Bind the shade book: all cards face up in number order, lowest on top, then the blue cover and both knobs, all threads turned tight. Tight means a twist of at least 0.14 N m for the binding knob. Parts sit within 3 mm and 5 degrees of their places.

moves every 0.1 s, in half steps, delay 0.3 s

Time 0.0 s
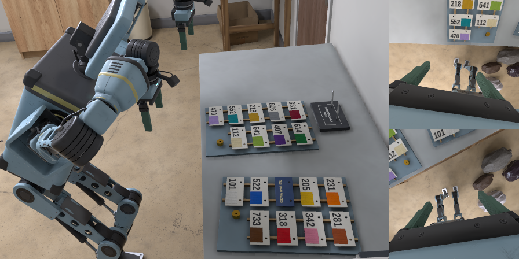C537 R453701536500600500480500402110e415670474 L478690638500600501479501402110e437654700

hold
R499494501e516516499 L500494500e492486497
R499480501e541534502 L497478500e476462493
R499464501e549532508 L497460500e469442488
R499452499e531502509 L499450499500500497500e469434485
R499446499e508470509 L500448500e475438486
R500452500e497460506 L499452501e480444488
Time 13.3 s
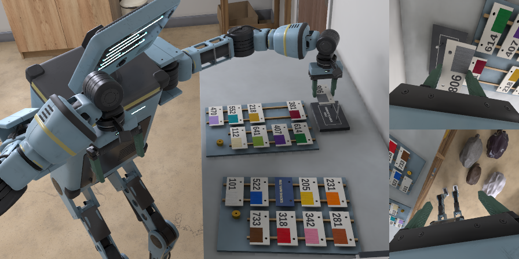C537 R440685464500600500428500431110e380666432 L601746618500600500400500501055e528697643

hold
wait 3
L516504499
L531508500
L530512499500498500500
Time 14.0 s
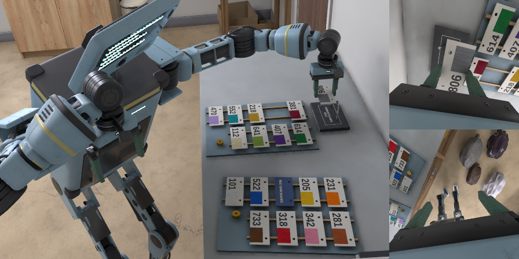C537 R439685464500600500428500431110e380666432 L601746618500600500400500501055e528697642

L520512500
L511512500
L504514501
L500516500
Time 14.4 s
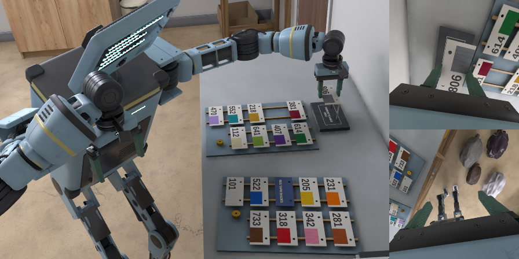C537 R440685464500600500428500431110e380666432 L606748617500600500400500500055e532698636

L500516500
L500518500
L500520500
L500522500
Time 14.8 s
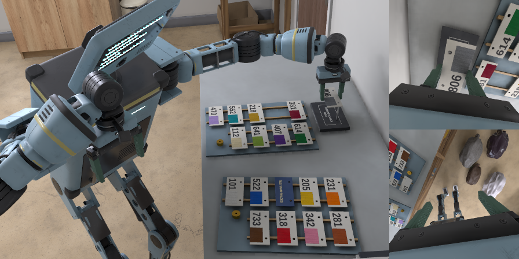C537 R440685464500600500428500431110e380666432 L607752618500600500400500500055e532699636

L500526500
L500534500
L500538500
L500542500
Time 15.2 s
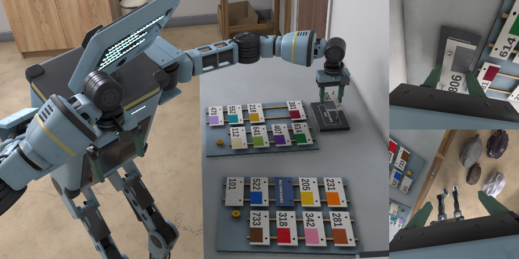C537 R439685464500600500428500431110e380666432 L607757618500600500400500500055e532700635

L500540500
L500530500
L499520501
L500510500
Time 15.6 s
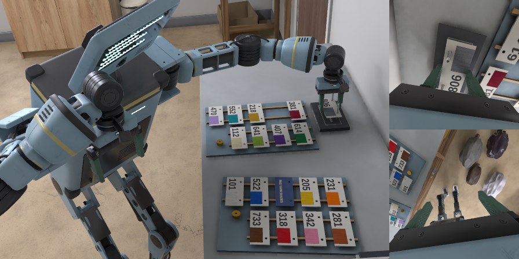C537 R440685464500600500428500431110e380666432 L607766617500600500400500500055e532702635

hold
hold
L500500500500500500511
hold
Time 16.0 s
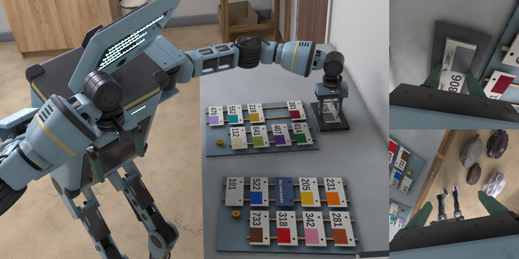C537 R439685464500600500428500431110e380666432 L607768618500600500400500500055e532703634

hold
hold
L500494500
L500466500
